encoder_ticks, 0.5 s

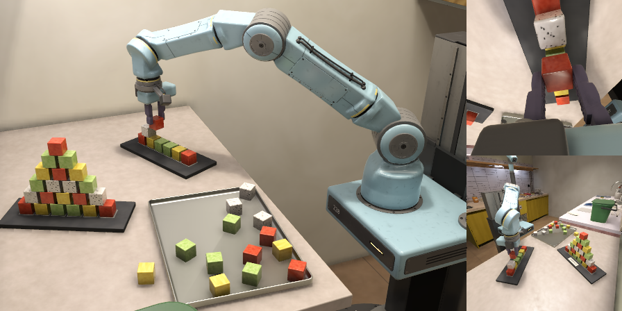R joints 26 49 -19 61 -10 85 -4, 592 -365 985, 0 0 -100, -90 -44 0, 30. Torso joints 490. Base. Camera 865 959 1543, -32 -83 -45, -93 36 0
2339,2603,1832,2747,1937,3016,2006,30,490,0,0,2048

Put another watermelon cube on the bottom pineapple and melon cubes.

2339,2619,1837,2778,1963,2958,2021,30,490,0,0,2048
